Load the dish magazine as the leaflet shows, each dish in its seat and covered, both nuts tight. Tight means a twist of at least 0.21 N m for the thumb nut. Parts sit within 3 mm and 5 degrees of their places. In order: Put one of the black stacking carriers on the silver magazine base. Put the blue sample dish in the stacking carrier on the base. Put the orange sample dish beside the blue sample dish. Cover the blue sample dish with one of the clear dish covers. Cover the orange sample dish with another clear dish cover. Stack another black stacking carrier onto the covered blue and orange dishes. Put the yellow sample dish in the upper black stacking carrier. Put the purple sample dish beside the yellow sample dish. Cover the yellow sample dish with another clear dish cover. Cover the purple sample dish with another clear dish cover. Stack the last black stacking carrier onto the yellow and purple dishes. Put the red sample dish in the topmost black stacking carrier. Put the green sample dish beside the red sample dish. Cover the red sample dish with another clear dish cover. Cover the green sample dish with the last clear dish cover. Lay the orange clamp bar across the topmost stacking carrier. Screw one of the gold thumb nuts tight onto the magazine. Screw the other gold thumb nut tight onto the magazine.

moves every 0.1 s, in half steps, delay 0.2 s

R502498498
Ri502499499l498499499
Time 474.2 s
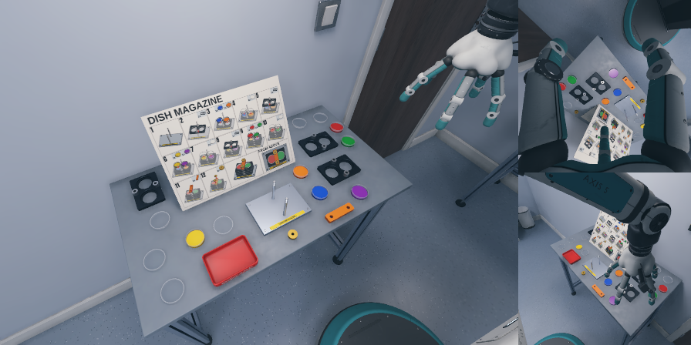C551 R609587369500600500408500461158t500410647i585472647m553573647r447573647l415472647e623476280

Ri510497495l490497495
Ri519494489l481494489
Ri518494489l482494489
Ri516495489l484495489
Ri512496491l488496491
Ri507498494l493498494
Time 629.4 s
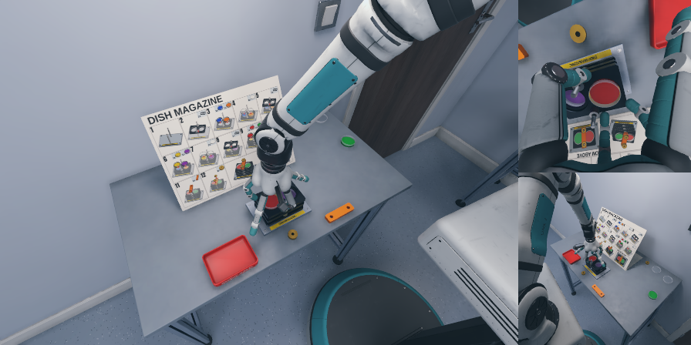C551 R510651344500600500427500568074t500455645i613463629m526537646r474536645l387463629e565505319

R504468500
R508444503
R516426514500502500500
R545440541500510500500
R571468568500516500500
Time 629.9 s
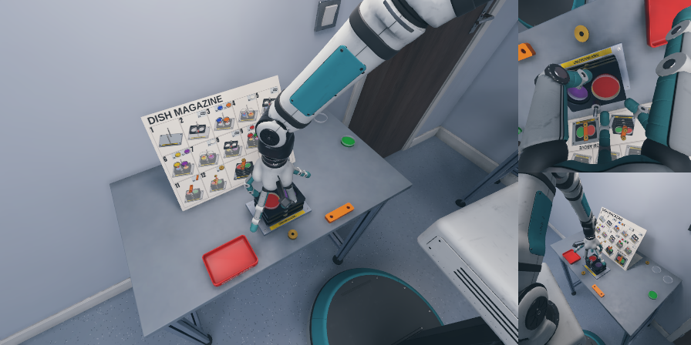C551 R510644345500600501427500568071t500457646i613463629m525535646r475535646l387463629e568501318

R584498583498520500500
R587518584500522500500
R589528584500520498500
R589528584500520498500
R587526584502520500500
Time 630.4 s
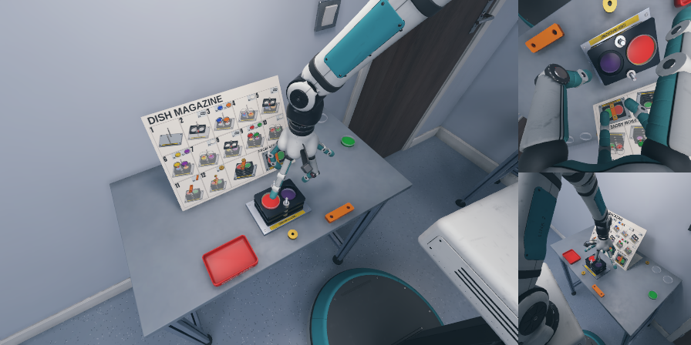C551 R526637360499600500436500577071t500457646i613463629m525535646r475535646l387463629e580494326

R589526584502520500500
R589526584502520500500
R587526586502520500500
R589526584502522500500
R589526584502522500500
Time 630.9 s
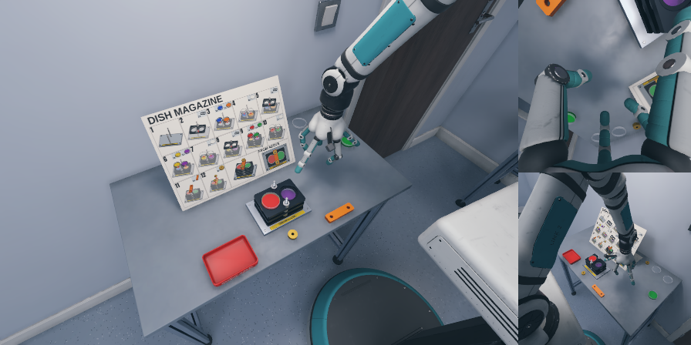C551 R552646386499600500454500589071t500457646i613463629m525535646r475535646l387463629e589499341

R587526584502520498500
R585526585500520498500
R580524577500518500500
R568522564502516500500
R548516545502512500500
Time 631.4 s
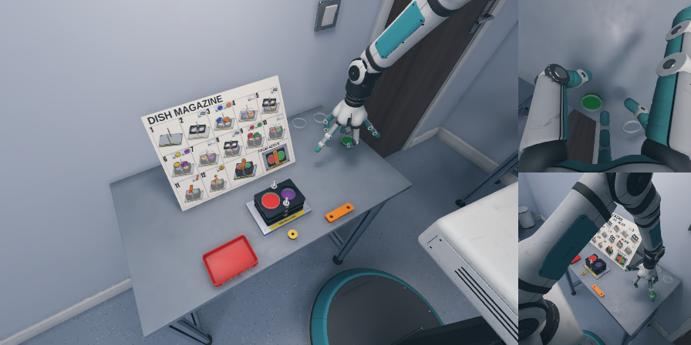C551 R576653410500600499472501596071t500457646i613463629m525535646r475535646l387463629e600508356

R529512527502506500500
R513506510
R504502502
hold
hold
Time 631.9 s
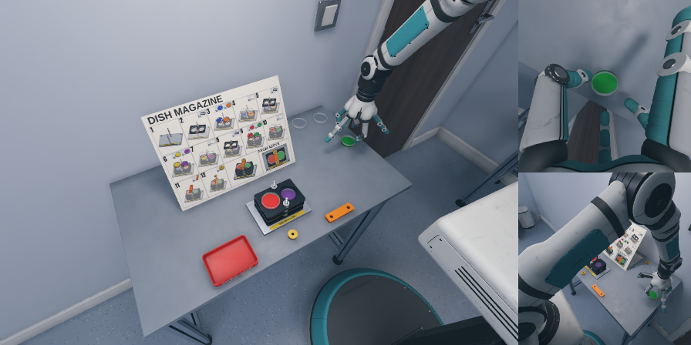C551 R588658421500600500481500598071t500457646i613463629m525535646r475535646l387463629e606514363

hold
hold
R502508498
R502520498
R502530498
R502532500
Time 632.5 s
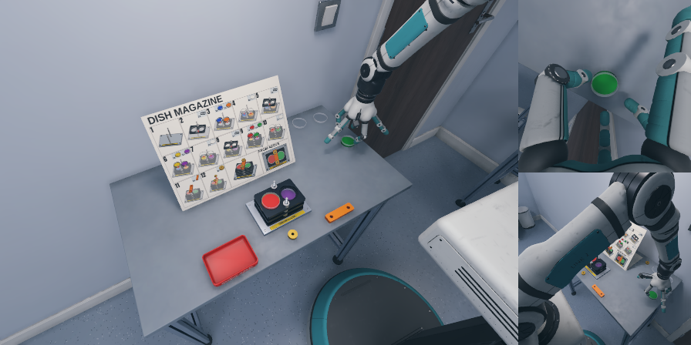C551 R588660421500600500481500598071t500457646i613463629m525535646r475535646l387463629e606514363

R502526498
R502516498
R502508498
hold
hold
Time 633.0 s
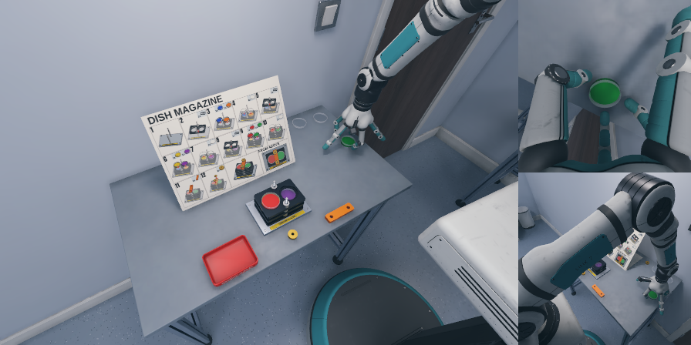C551 R588667421500600500481500598071t500457646i613463629m525535646r475535646l387463629e605520366

Rt500506501m498497501r502497501
Rt500505501
Rt500506501
Rt500508500m498497501r502497501
Rt500508499m498497501r502496500
Rr502496500
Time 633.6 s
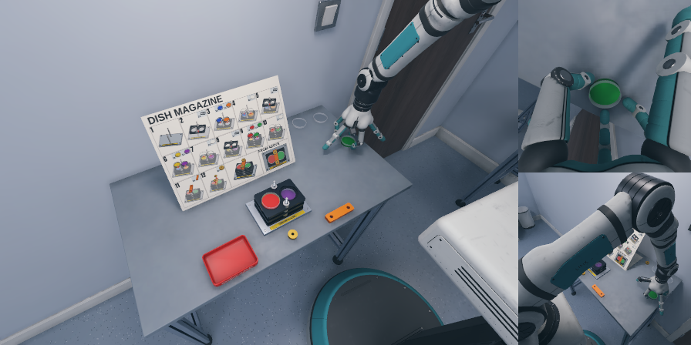C551 R588667421500600500481500598063t500463647i613463629m523532647r477533647l387463629e605520366

Rm497496500r503496500
Rm497496499r503496499
Rm497495499r503496499
Rm497495499r504496499
Rt500501500
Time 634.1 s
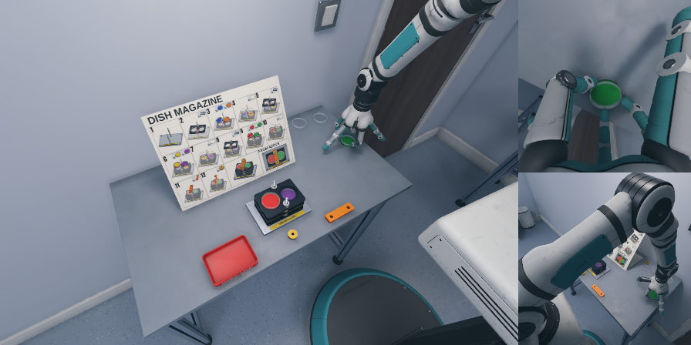C551 R588667421500600500481500598051t500469646i613463629m521529647r479528647l387463629e605520366

Rt500502500m496496499r504497499
R500496500t500504500m495496499r504496499
R500484500t500505500m494496498r505496499
R502472498t500507499m493496498
R502466498
R502466498
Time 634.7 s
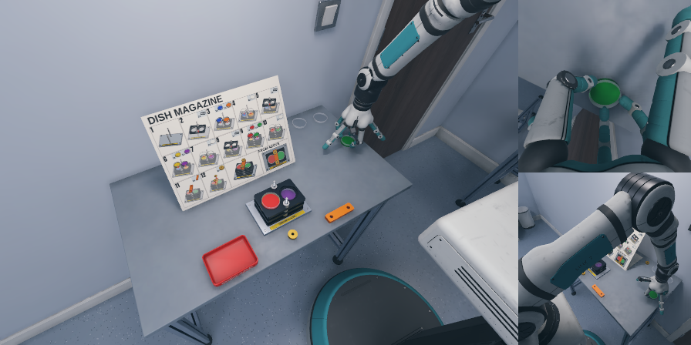C551 R587666421500600500481500598049t500468648i613463629m520527648r481526647l387463629e605519366

R502476500
hold
hold
hold
R489494489
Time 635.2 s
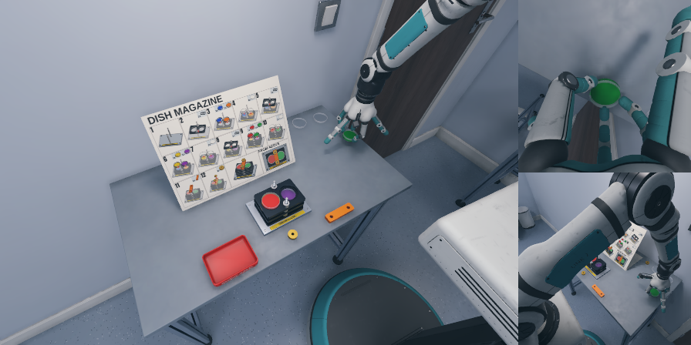C551 R587659421500600500481500598049t500469648i613463629m519527648r480526648l387463629e606514363

R473490477
R453484461
R436480449
R424476439
R417474433
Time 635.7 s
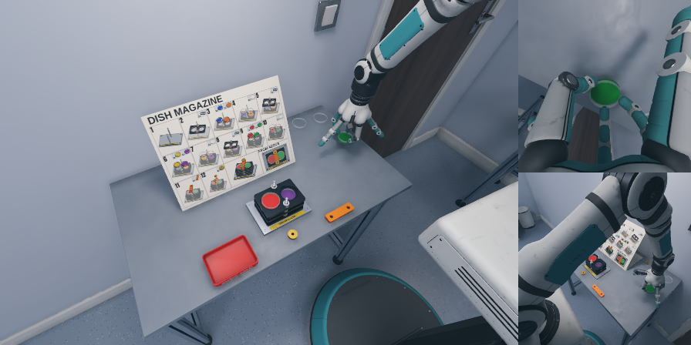C551 R579657415500600500481500598049t500469648i613463629m519527648r480526648l387463629e603512361

R417472431
R419474429
R422474425
R426472422
R432472418
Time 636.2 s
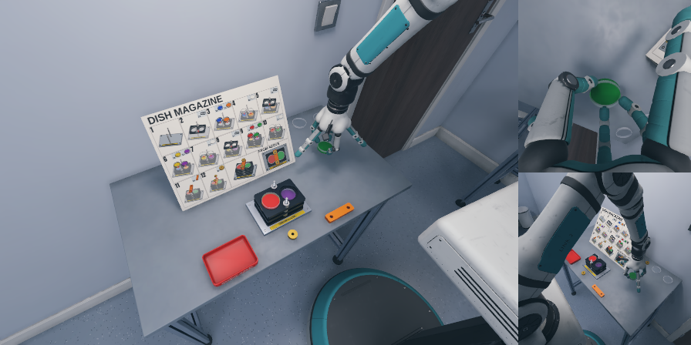C551 R556650397500600501481500598049t500469648i613463629m519527648r480526648l387463629e591505349

R435474415
R439474413
R443474410
R443472408
R447476408
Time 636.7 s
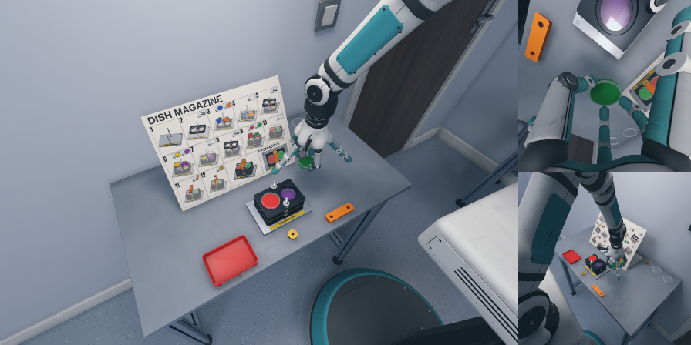C551 R537644373500600501481499598049t500469648i613463629m519527648r480526648l387463629e582498335

R452494419
R462516436
R479530462
R494532487
R502518500
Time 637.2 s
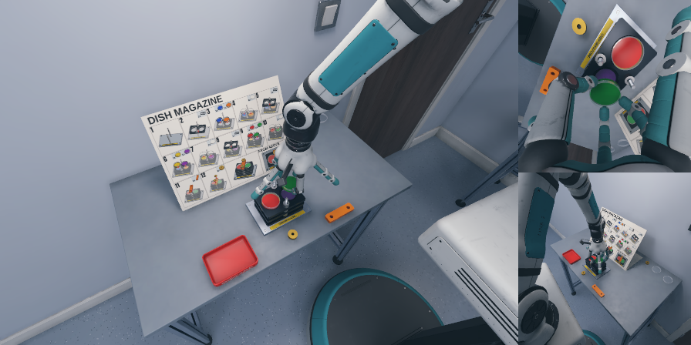C551 R524643352500600500481500598049t500469648i613463629m519527648r480526648l387463629e575496322

hold
hold
hold
R502506498
R502512498
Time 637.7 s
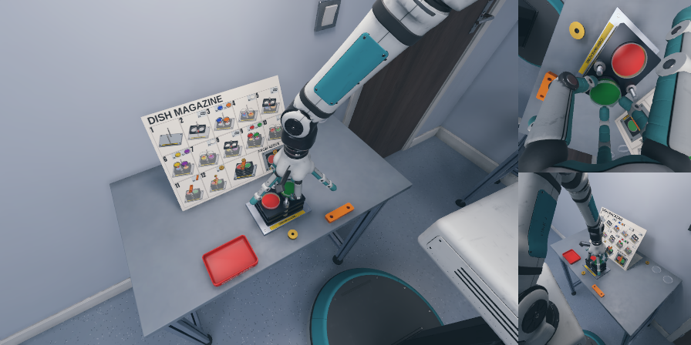C551 R523647352500600500481500598049t500469648i613463629m519527648r480526648l387463629e573499323

R502514500
R504510500
R504508500500502500500
R504508498
hold
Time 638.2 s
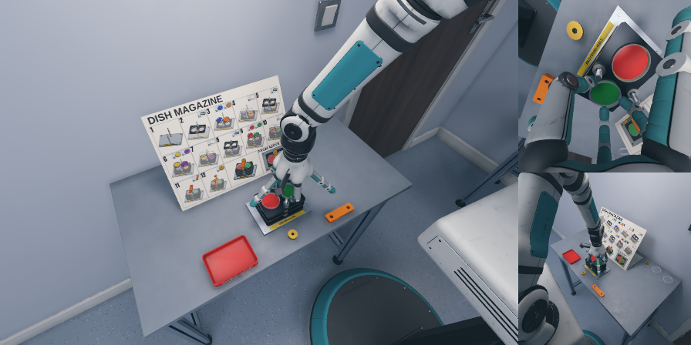C551 R523650352500600500481500598049t500469648i613463629m519527648r480526648l387463629e571501324

R502500500
Rt500500497m498495498r502498498
Rt500497498m498493498r503498498
Rt500497498m498492497
Rt500491498m506509498r495508498
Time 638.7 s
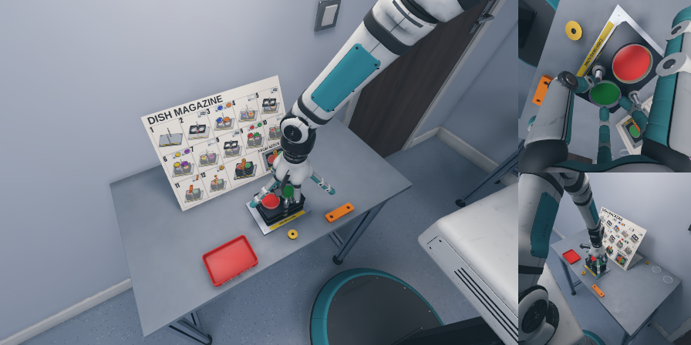C551 R523651352500600500482500598049t500468647i613463629m519527647r480526647l387463629e571502324

Rt500489499m505510498r494509498
R504498498500498500500m506513498r492511498
Rt500497500m503506500r496505500
R502496500m501501500
hold
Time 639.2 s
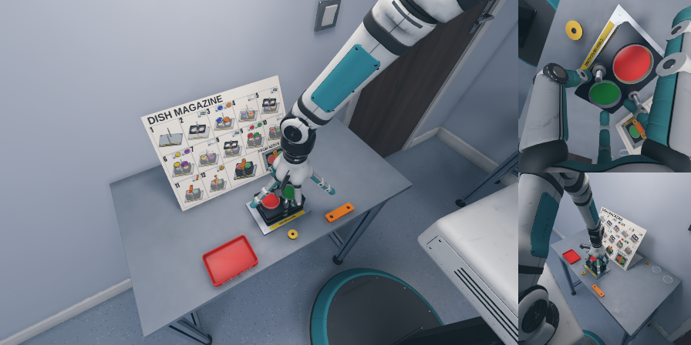C551 R523651352500600500481500598071t500456645i613463629m525535645r475535645l387463629e571502324

R502494498500498500500r501499500
R502482498
R504468502
R518450514
R534442532500498500500
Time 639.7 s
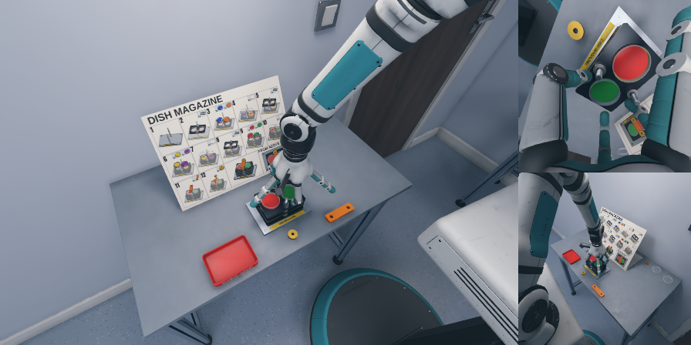C551 R523648352500600500480500598071t500457645i613463629m525535645r475535645l387463629e571501324

R557466558500494500500
R578500579500490500500
R587518590500490500500
R590522592500490500500
R589522590502490500500
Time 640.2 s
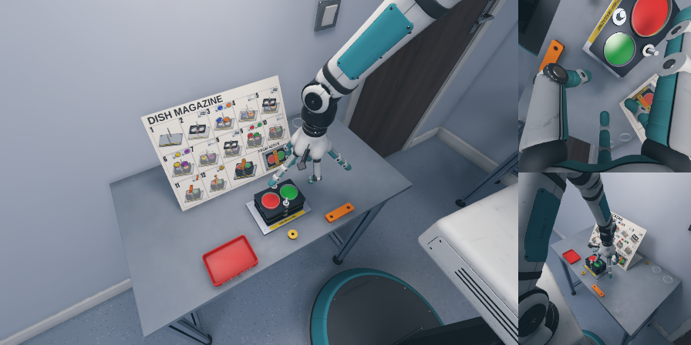C551 R537641366500600500475500597071t500457645i613463629m525535645r475535645l387463629e581494328

R587522590502490500500
R584522593502490498500
R578522599502490498500
R565524607502488500500
R548526611502488500500
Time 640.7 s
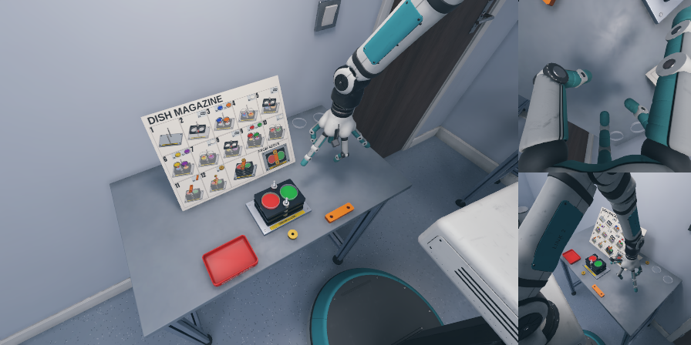C551 R561648392500600499466500594071t500457645i613463629m525535645r475535645l387463629e591499344

R516524615502490500500
R484522617502490500500
R451518609502492498500
R427514595502494500500
R421510582502494500500
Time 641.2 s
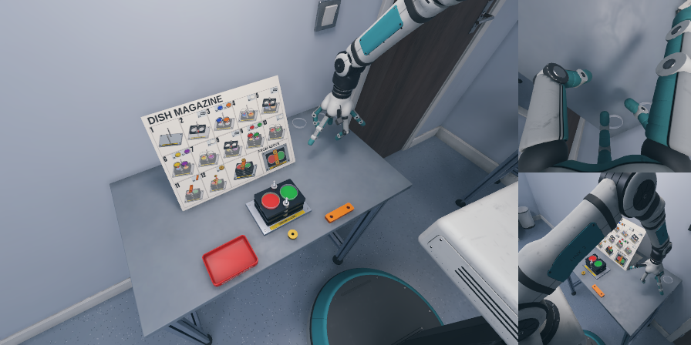C551 R566655424500600499456500590071t500457645i613463629m525535645r475535645l387463629e596515360

R430510569
R449510546502498502500
R471508528502498502500
R487504512
R498500502
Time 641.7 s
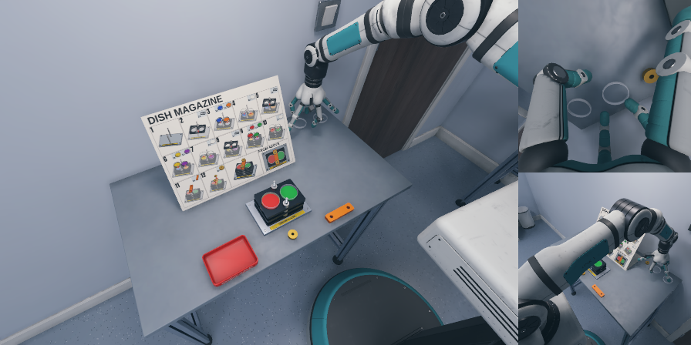C551 R548659443500600500452501588070t500457645i613463629m525535645r475535645l387463629e589540366

hold
hold
R502500500t500499501m501501501r499501501
R502504500t500495501m503504501r497504501
R502506498t500492501m505507501r495507501
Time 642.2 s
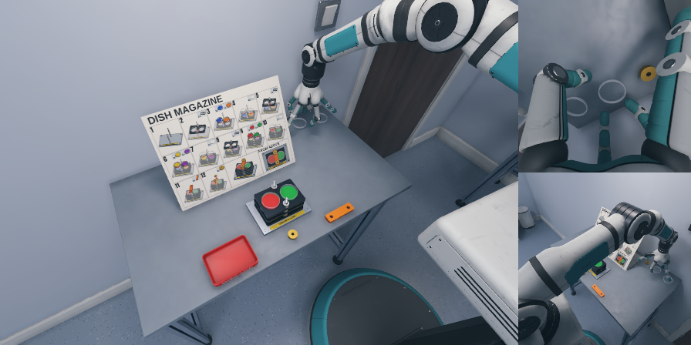C551 R547659444500600500452500588071t500457645i613463629m525535645r475535645l387463629e588543367

R502504498t500490501m506508501r494509501
R502502500t500490500m506509500r494509500
R502504500t500493500
R502504498m503504500
R502506498
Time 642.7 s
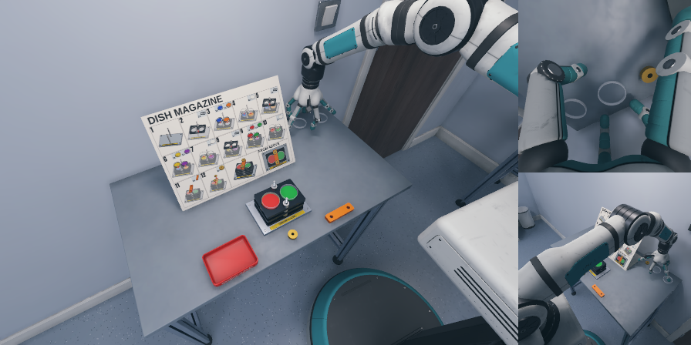C551 R547661444500600500452500588094t500445647i613463629m532544646r468545647l387463629e588544367

R504514498
R504522498
R502524500
R502520498
R507512489
